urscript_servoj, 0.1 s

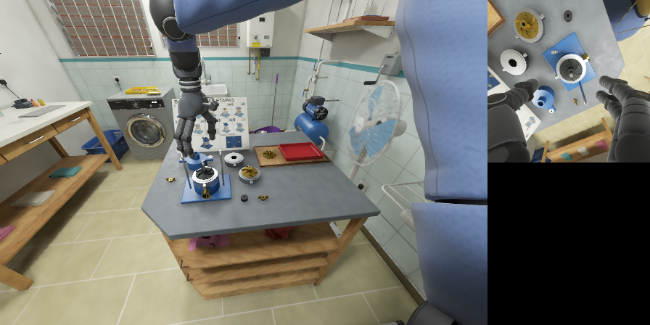R joints 135 16 -114 106 -69 38 37, 675 28 224, 1 0 -100, -78 63 -1, 109, tips 0 -66 176, 15 65 178, -15 65 178. Torso joints 495. Base. Head -12 36. Camera 141 -20 507, 80 -16 -58, -20 -98 0
servoj([2.3640, 0.2809, -1.9885, 1.8472, -1.1962, 0.6694, 0.6446])
rq_move(73)
set_thumb([0.000, -0.066, 0.176])
set_index([0.015, 0.065, 0.178])
set_middle([-0.015, 0.065, 0.178])
set_torso([0.495])
set_base([0.000, 0.000, 0.0000])
set_head([-0.2009, 0.6199])

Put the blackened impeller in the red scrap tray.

servoj([2.3525, 0.2823, -1.9832, 1.8539, -1.1908, 0.6638, 0.6552])
rq_move(72)
set_thumb([0.000, -0.067, 0.176])
set_middle([-0.015, 0.066, 0.178])
set_head([-0.1992, 0.6196])
